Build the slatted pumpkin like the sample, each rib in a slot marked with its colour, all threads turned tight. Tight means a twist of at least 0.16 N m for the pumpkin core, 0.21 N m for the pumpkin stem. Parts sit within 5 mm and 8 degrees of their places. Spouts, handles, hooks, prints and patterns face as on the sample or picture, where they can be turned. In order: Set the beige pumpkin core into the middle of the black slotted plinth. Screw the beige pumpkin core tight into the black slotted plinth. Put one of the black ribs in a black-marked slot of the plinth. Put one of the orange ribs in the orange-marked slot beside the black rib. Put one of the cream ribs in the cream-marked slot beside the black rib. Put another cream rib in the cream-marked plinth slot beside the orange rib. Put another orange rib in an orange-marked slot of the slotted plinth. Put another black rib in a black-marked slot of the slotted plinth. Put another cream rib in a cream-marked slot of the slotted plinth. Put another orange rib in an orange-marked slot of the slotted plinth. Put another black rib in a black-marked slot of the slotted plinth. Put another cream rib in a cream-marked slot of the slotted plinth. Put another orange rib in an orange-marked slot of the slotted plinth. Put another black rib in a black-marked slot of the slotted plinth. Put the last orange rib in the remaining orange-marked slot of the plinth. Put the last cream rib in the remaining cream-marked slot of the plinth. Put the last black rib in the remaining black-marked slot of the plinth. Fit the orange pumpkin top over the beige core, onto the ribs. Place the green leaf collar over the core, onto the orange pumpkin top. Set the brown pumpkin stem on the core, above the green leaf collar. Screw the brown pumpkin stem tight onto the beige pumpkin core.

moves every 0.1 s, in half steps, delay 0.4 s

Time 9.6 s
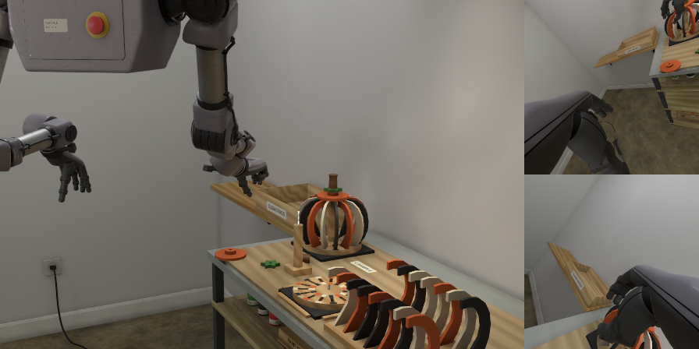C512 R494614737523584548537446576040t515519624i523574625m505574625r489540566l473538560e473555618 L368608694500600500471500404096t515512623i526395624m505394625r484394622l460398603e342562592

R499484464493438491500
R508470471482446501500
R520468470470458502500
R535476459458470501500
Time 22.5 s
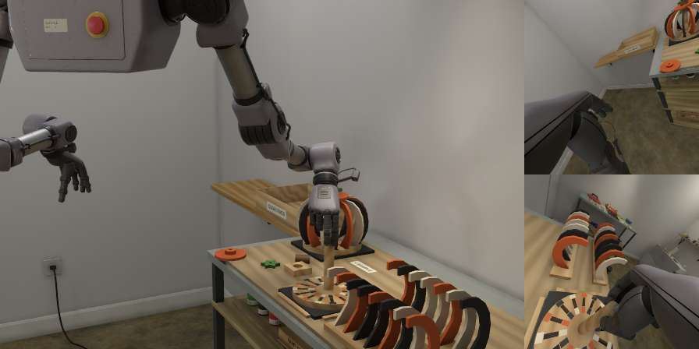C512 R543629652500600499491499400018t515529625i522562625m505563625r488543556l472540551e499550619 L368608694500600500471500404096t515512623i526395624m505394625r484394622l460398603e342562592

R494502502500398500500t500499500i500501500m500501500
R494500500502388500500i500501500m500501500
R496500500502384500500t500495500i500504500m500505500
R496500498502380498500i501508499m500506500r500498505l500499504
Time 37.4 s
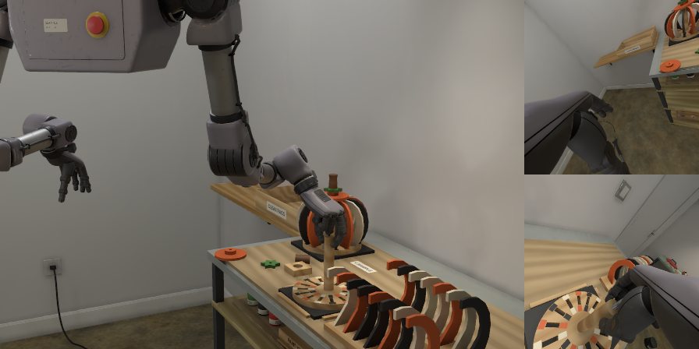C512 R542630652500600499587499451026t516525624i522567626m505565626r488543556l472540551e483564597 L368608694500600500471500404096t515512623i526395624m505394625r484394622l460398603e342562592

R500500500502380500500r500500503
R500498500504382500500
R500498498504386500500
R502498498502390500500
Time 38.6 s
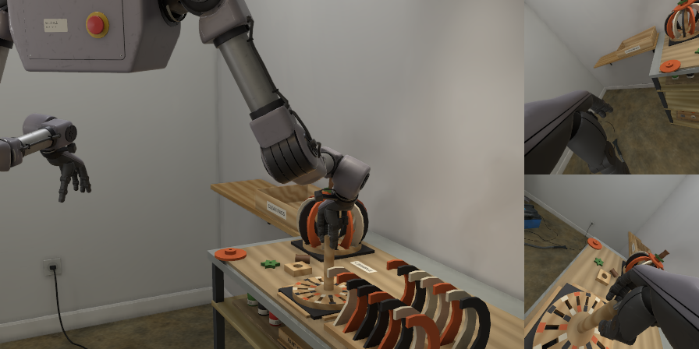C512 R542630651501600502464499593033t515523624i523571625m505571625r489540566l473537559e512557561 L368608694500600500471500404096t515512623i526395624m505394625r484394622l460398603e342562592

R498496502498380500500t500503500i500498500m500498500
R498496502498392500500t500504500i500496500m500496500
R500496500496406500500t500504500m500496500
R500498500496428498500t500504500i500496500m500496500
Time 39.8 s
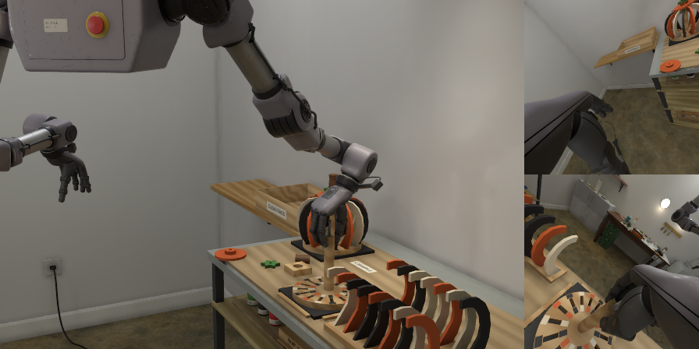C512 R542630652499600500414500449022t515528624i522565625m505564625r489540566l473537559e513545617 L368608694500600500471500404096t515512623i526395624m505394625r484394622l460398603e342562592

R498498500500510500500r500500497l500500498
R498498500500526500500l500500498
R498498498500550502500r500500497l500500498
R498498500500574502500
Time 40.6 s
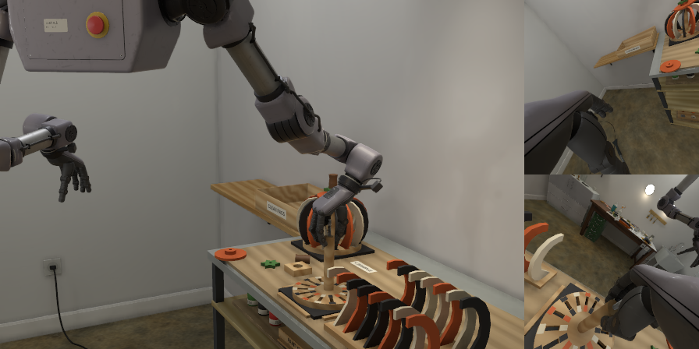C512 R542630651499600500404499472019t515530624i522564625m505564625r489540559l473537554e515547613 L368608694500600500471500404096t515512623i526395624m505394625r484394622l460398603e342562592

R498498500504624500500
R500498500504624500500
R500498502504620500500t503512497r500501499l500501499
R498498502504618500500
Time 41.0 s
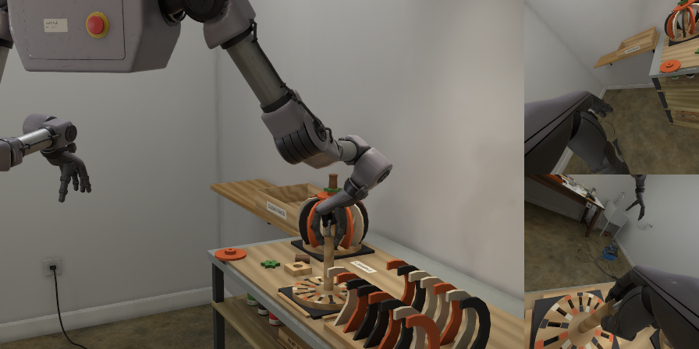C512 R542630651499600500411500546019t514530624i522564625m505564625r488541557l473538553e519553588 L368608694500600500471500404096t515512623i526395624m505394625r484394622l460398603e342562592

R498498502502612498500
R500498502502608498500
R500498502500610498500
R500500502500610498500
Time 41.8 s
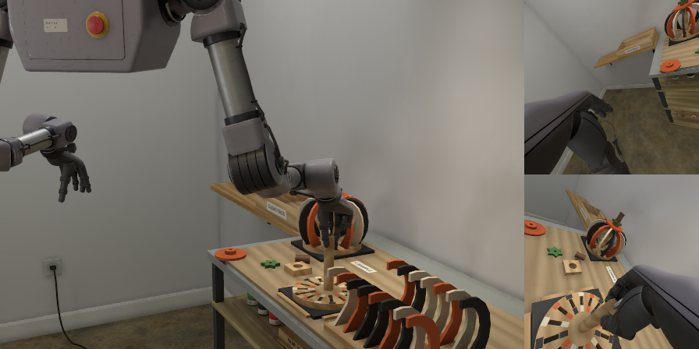C512 R541630651499600501551499586019t515530624i522565626m505564625r488543556l472540550e496563559 L368608694500600500471500404096t515512623i526395624m505394625r484394622l460398603e342562592

R500498500498622498500
R500498500496620498500
R502498500496622500500
R502498500498622500500
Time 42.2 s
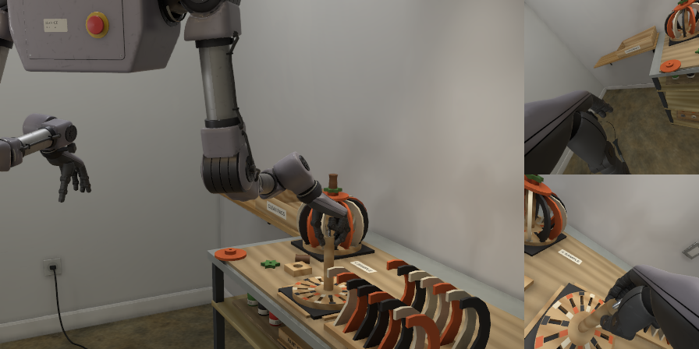C512 R541630652500600501598500519019t516530624i522565626m505564625r488543556l472540550e482566572 L368608694500600500471500404096t515512623i526395624m505394625r484394622l460398603e342562592

R502498500498622500500
R502500498498614502500
R502500498500604502500
R502500498500586500500
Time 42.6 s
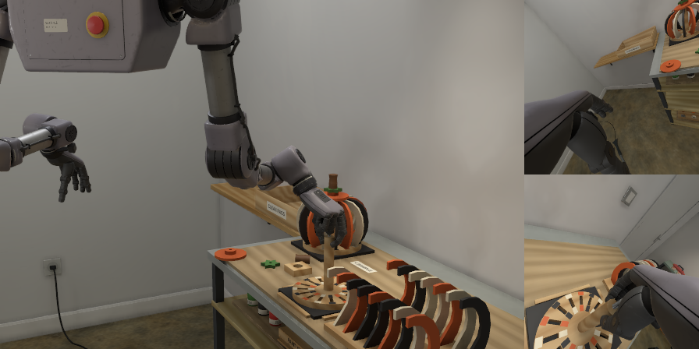C512 R541630652501600500579500438019t516530624i522565626m505564625r488543556l472540550e482564594 L368608694500600500471500404096t515512623i526395624m505394625r484394622l460398603e342562592

R502500498500562500500
R502500498500536500500
hold
hold
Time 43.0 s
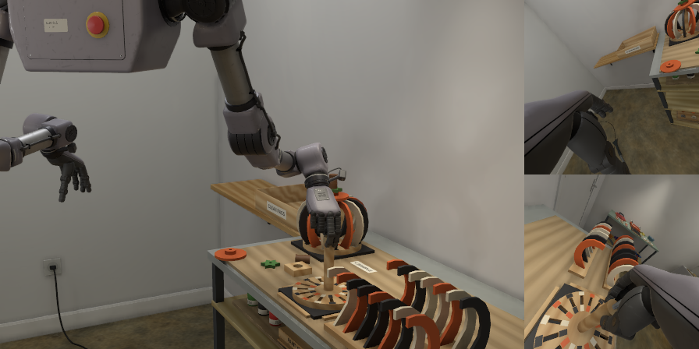C512 R542630652500600500513500401019t516530624i522565626m505563625r488543556l472540550e493555614 L368608694500600500471500404096t515512623i526395624m505394625r484394622l460398603e342562592

R500502500500482500500t501510497m500497499
R500504500500460500500t500504499i500498499m500499499
R498502498500434500500t500499500i500501500m500501500
R498502498500416500500
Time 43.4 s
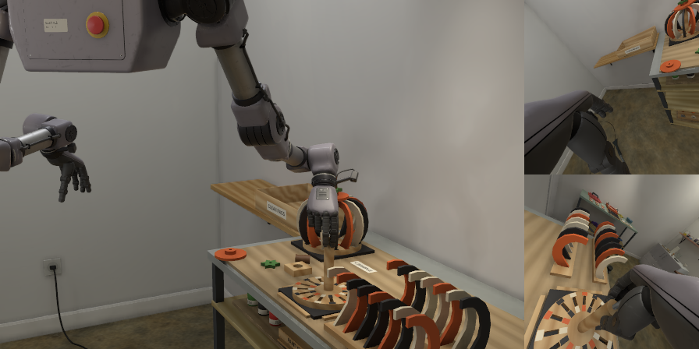C512 R542630652500600500491500400019t515530624i522564625m505563625r488543556l472540550e498551619 L368608694500600500471500404096t515512623i526395624m505394625r484394622l460398603e342562592

R496502498500398500500t500499500i500501500m500501500
R498500500500388500500i500501500
R498500500500382498500t500498500i500503500m500503500
R498500500500378498500t500494500i500505500m500506500r500499502l500499502
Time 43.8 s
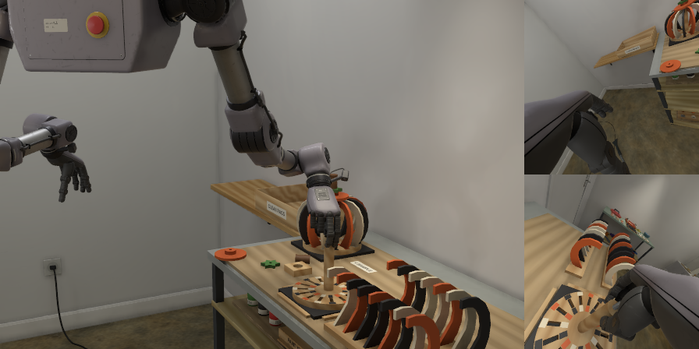C512 R542630652500600500523500403022t516528625i522565625m505564625r488543556l472540550e494554615 L368608694500600500471500404096t515512623i526395624m505394625r484394622l460398603e342562592

R498500500500380498500m500505500r500499505l500499504
R500498500502378498500t499497500r500497507l500499504
R500498500504382498500r500498506l500499505
R500498500504382498500r500499505l500499505
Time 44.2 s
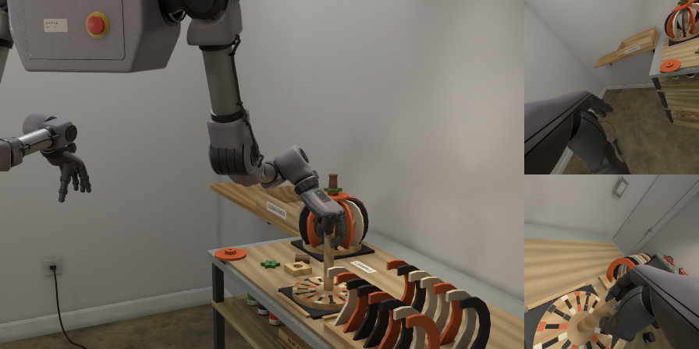C512 R541630652500600499584500446025t516527625i522567625m505566625r488543556l472540550e484563598 L368608694500600500471500404096t515512623i526395624m505394625r484394622l460398603e342562592

R500498500502380498500
R502496500502382498500r500500502l500499503
R500496500504386500500
R500496500504386500500r500500501
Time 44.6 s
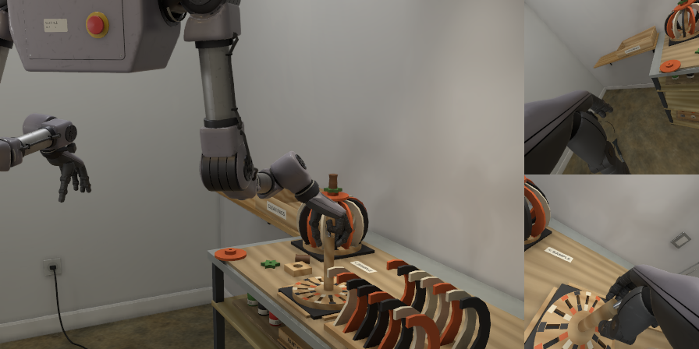C512 R541631652500600500597500526033t515523625i523571625m505570625r489540563l473538556e481567576 L368608694500600500471500404096t515512623i526395624m505394625r484394622l460398603e342562592

R502494502504390500500
R502494502502392500500
R502496500502390500500
R500498500502384502500
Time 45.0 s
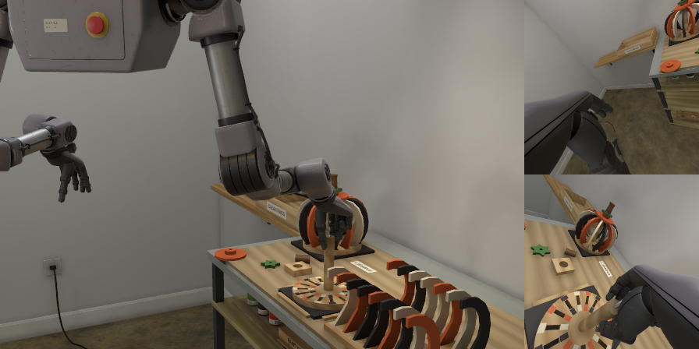C512 R541631651500600500548500588033t515523625i523571625m505570625r489540565l473537560e491564561 L368608694500600500471500404096t515512623i526395624m505394625r484394622l460398603e342562592

R500496502502380502500
R500494504502380502500
R500496502500384502500
R500498502500380502500t500501500i500499500
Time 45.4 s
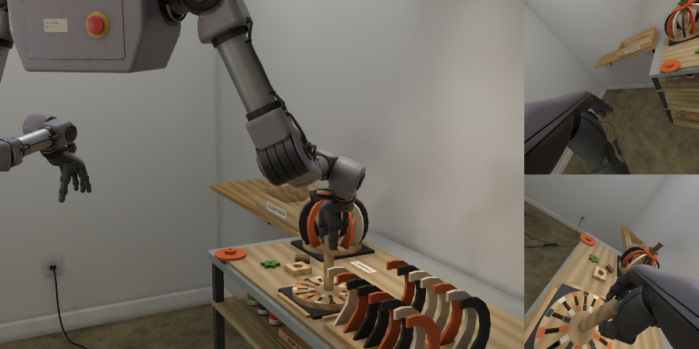C512 R541631651500600501474499597033t515523625i523571625m505570625r489540566l473537560e510558560 L368608694500600500471500404096t515512623i526395624m505394625r484394622l460398603e342562592

R500498504500386500500t500505500i500496500m500497501
R500498504500394500500t500506500i499495500m500496501
R500498502498412498500t500506500i499495500m500496500
R500498502498432498500t500505500i499494500m500494500
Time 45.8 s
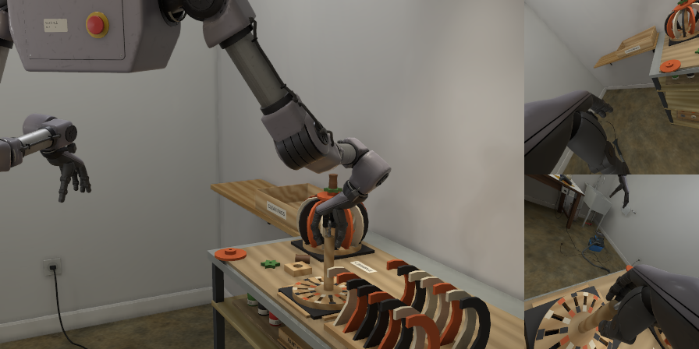C512 R542630651499600501412499547033t515523625i523571625m505570625r489540566l473537560e519554580 L368608694500600500471500404096t515512623i526395624m505394625r484394622l460398603e342562592

R500500500498458498500t500500499i499494500m500494500
Rt500499500i500499500m500495500
Rt500505499i500497499m500499499
Rt501511497i500496498m500498498r500500498l500501498
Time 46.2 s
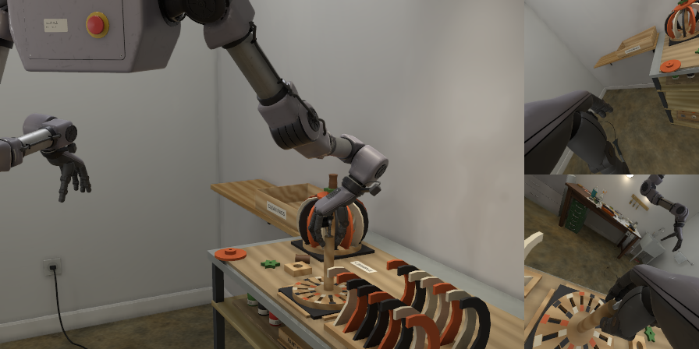C512 R542630652499600501402499481023t515528625i522566626m505567625r489540566l473537560e517549606 L368608694500600500471500404096t515512623i526395624m505394625r484394622l460398603e342562592

Rt501515496i500494498m500497498r500500497l500500497
Rt501511497
R500500500500504500500r500500497l500500498
R498498500500518500500r500500497l500500498
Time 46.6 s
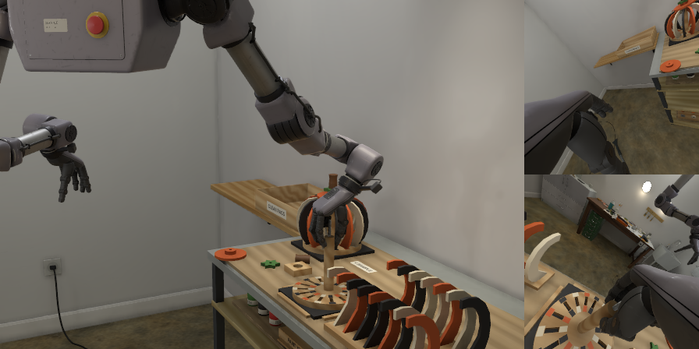C512 R542630651500600500405500469021t515528625i522564626m505564626r489540566l473537560e515547612 L368608694500600500471500404096t515512623i526395624m505394625r484394622l460398603e342562592

R498498500500538500500m500496498l500500498
R498498500500564502500t501511497r500500497l500500498
R498498500500584502500t501512497m500495498l500500498
R498498500502600502500t502513496i499493498r500501497l500501498
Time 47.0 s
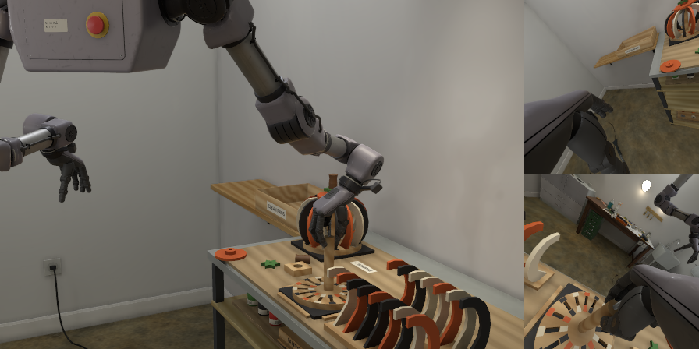C512 R542630651500600500404500471019t515530624i522564625m505564625r489540562l473538556e515547612 L368608694500600500471500404096t515512623i526395624m505394625r484394622l460398603e342562592

R498498500502608502500t502514496m500494498l500501498
R498498500504616502500r500501498l500501498
R500498502504616500500r500501498
R500498502504616500500l500501499
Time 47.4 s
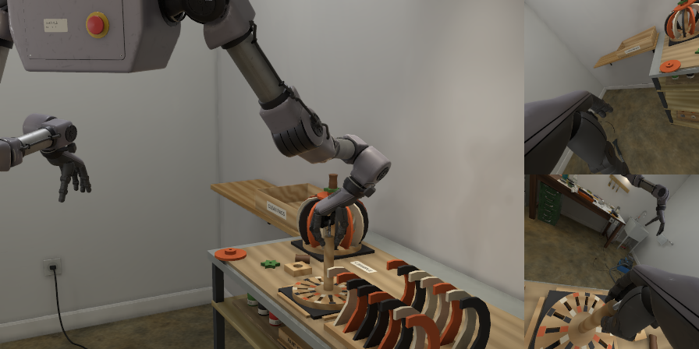C512 R542630651500600499402500519019t514530624i522564625m505564625r489540559l473538554e518552598 L368608694500600500471500404096t515512623i526395624m505394625r484394622l460398603e342562592

R500498502502616500500
R500498502502614498500
R500498502502612498500
R500498502502610498500
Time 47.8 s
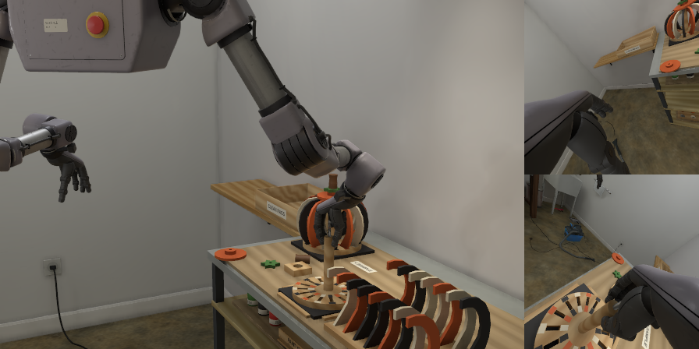C512 R541630651499600500445499584019t514530624i522564625m505564625r488542556l473539552e518555571 L368608694500600500471500404096t515512623i526395624m505394625r484394622l460398603e342562592

R500498502500610496500
R500500502498614496500t503513497r500501500l500501499
R500500502498614498500
R500500500498618498500
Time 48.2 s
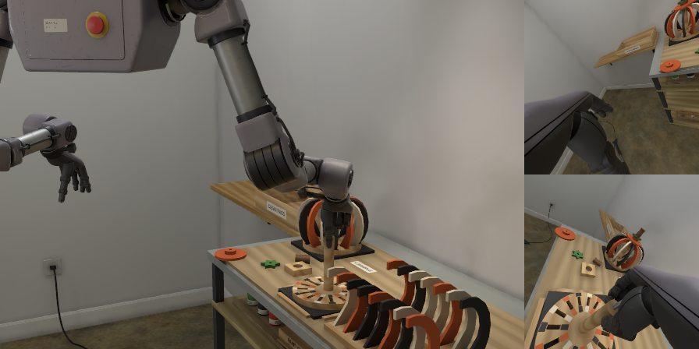C512 R541630652499600501521499598019t514530624i522564625m505564625r488542556l472539551e504560558 L368608694500600500471500404096t515512623i526395624m505394625r484394622l460398603e342562592

R500500500498616498500
R500500500498606498500
R500500500498598500500
R500500500496580500500
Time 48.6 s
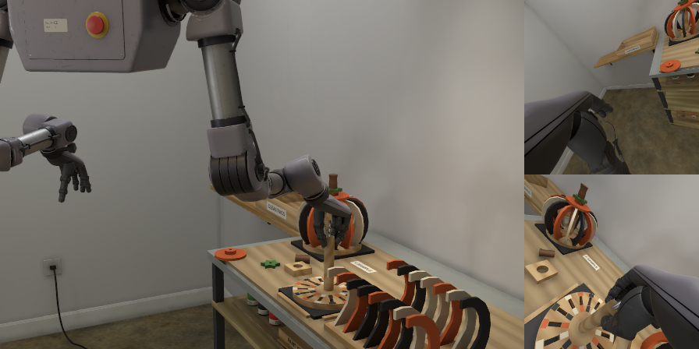C512 R541630652499600501585500553019t514530624i522564625m505564625r488543556l472540551e486565565 L368608694500600500471500404096t515512623i526395624m505394625r484394622l460398603e342562592

R500502500496556500500
R500502500498532500500
hold
hold
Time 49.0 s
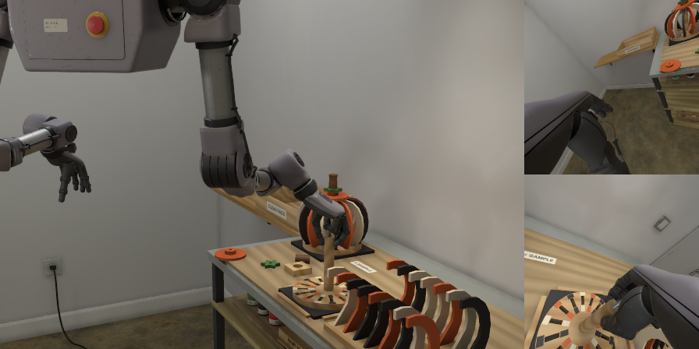C512 R542630652500600501599500483019t515530624i522564625m505564625r488543556l472540550e480566582 L368608694500600500471500404096t515512623i526395624m505394625r484394622l460398603e342562592

R498500498498502500500
R498500500500506500500t505522493i499488497m500490496r500500501l500500501
R500502500500512500500t506533486i499482494m500485493
R500500500500518500500t506535484i498481493m500483492
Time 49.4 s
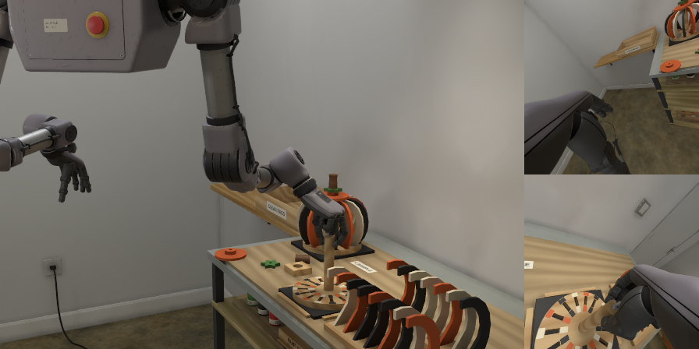C512 R542630652500600500593500464019t514530624i522564625m505564625r488543556l472540550e481565589 L368608694500600500471500404096t515512623i526395624m505394625r484394622l460398603e342562592

R500500500500520502500t506536483i498480492m500483492
R500500500500520502500r500500499
R500500498500520500500t508535484
R498500498498520500500l500500499
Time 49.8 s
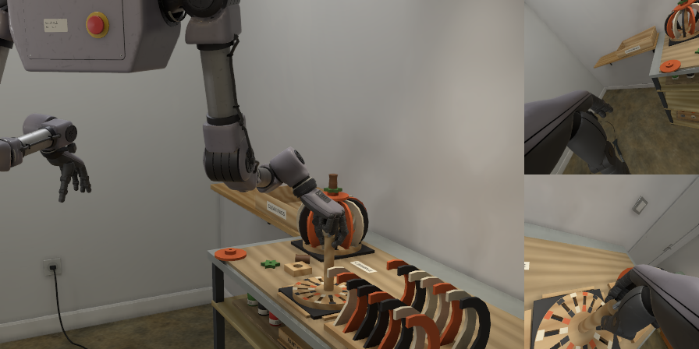C512 R542630652501600500591500459018t514531624i522563626m505563625r488543557l472540551e481565591 L368608694500600500471500404096t515512623i526395624m505394625r484394622l460398603e342562592

R498500498498520500500
R500500500500520500500
R500500498500516500500
R500500498500512500500
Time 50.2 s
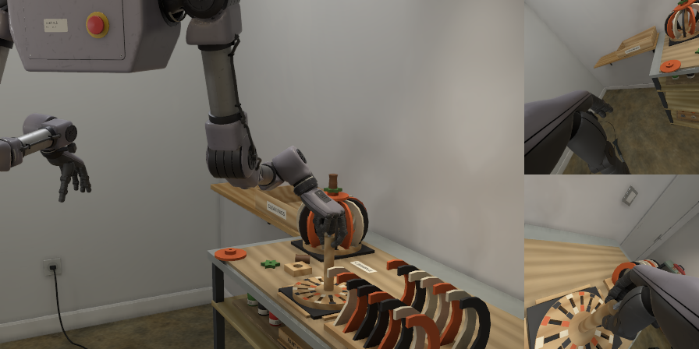C512 R542630652500600500585500447017t513531624i522563625m505563625r488543556l472540551e482564594 L368608694500600500471500404096t515512623i526395624m505394625r484394622l460398603e342562592

R498500498500508500500
R498500498500508500500t510536484
R498500500500508502500
R500500500500508502500
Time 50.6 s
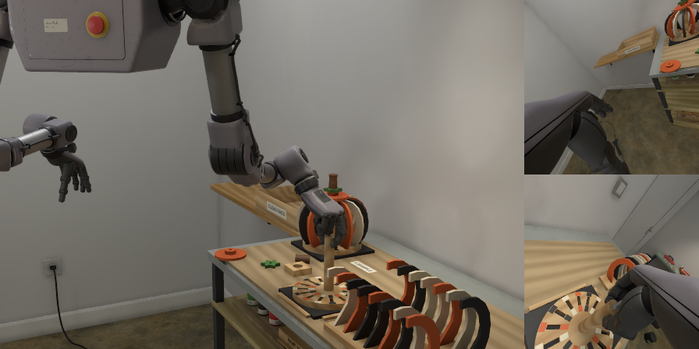C512 R542630652500600500578500437017t512531624i522563625m505563625r488543556l472540550e484563598 L368608694500600500471500404096t515512623i526395624m505394625r484394622l460398603e342562592

R500500500500500500500
hold
Rt511536483
hold
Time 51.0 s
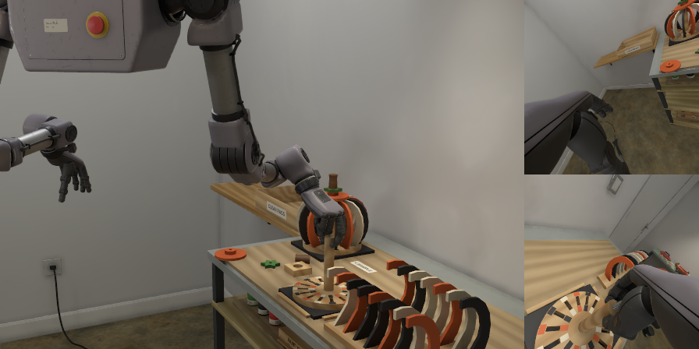C512 R542630652500600500575500433017t512531624i522563625m505563625r488543556l472540550e484563599 L368608694500600500471500404096t515512623i526395624m505394625r484394622l460398603e342562592

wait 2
R500500500500504500500
R500500500500506500500
R500500500500508500500
R500500500500508500500t512536483
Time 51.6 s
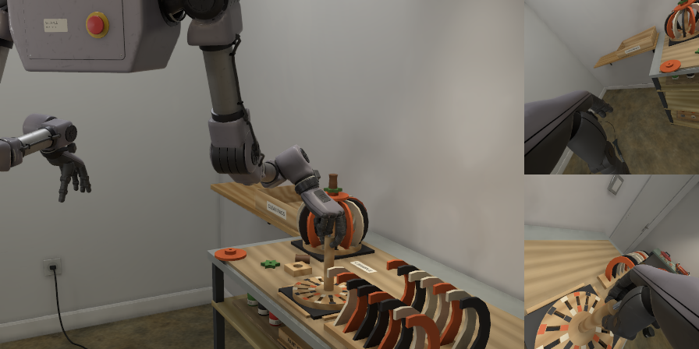C512 R542630652500600500575500434017t513531624i522563625m505563625r488543556l472540550e484563599 L368608694500600500471500404096t515512623i526395624m505394625r484394622l460398603e342562592

hold
hold
R500502500t509528489i499485495m500487495
Rt503510498i500495499m500496499
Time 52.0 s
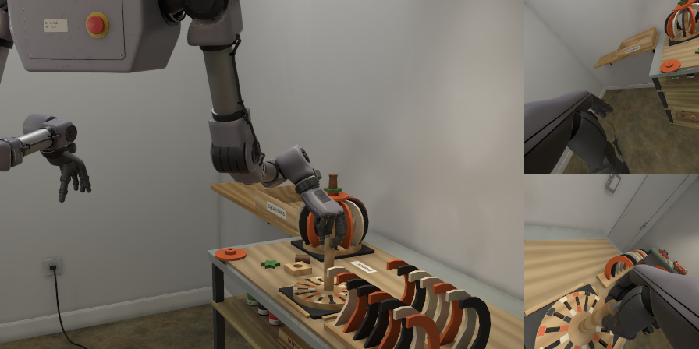C512 R542630652501600500573500432017t513531624i522563625m505563625r488543556l472540550e484562600 L368608694500600500471500404096t515512623i526395624m505394625r484394622l460398603e342562592

Rt499500500i500501500m500501500
R500504500t500499500
Ri500501500m500501500
Rt501500500m500501500
Rt500498500i500503500m500503500
Rt501493499i501507499m500507499r500499503l500499502
Rt502490499i501511499m500510500r500499505l501498505
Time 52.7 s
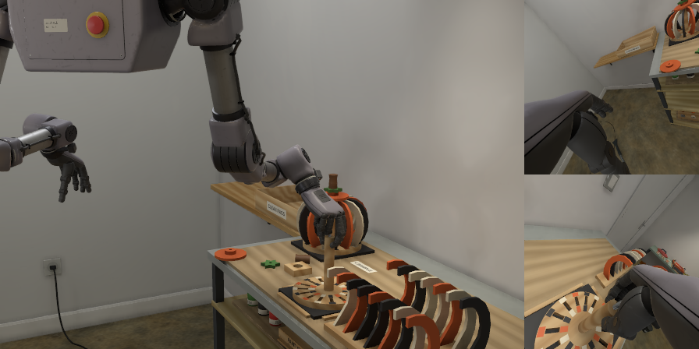C512 R542630652501600500572500431021t513529625i522565626m505565625r488543556l472540550e485562600 L368608694500600500471500404096t515512623i526395624m505394625r484394622l460398603e342562592

Rt502493500i501506500m500507500r500499505l501498506
Rm500502500r500499506l500498506
R500488500m500499500r500499505l500499504
R500470500t500501500i500499500r500499504l500500503
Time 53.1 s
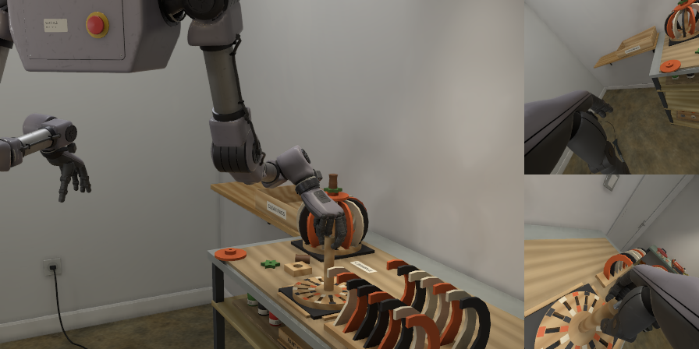C512 R542631652500600500572500430030t513525624i522569625m505569625r488542557l472540551e485562600 L368608694500600500471500404096t515512623i526395624m505394625r484394622l460398603e342562592

R500452500
R500440500r500499501
R498436496
R497438492500504500500r500500501
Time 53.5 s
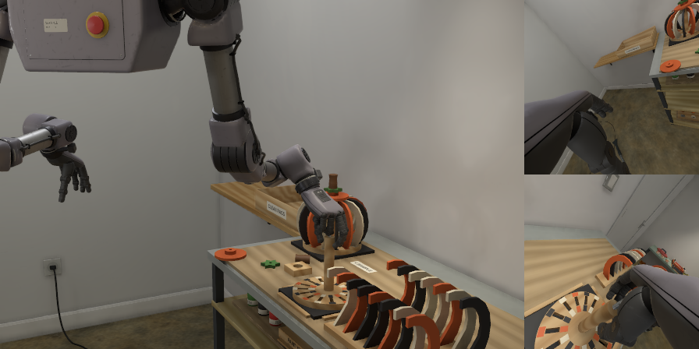C512 R542629652500600500572500431039t515519624i523574625m505574625r489541564l473537558e485562600 L368608694500600500471500404096t515512623i526395624m505394625r484394622l460398603e342562592

R496452476500508500500t500503500i500497500m500497500
R496470454498510500500t500507500i499493500m500494500
R502490426498510500500t500510500i500495500m500491500
R511498407498510500500t500504500i500495500m500496500
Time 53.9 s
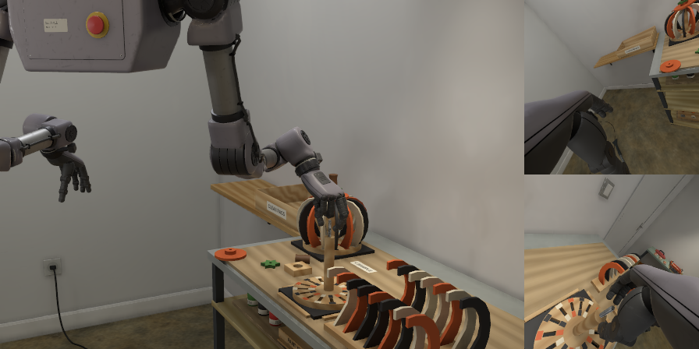C512 R542617652501600501572500430038t515520624i523574625m505573625r489540566l473538559e484563598 L368608694500600500471500404096t515512623i526395624m505394625r484394622l460398603e342562592

R524506398498510500500t500504500i500495500m500496500
R530514396500510500500t500503499i500497499
R533520394500510500500t501513496i500494498m500494498r500500498l500500498
R533522394498510502500t500501500i500499500m500499500r500500499l500499500
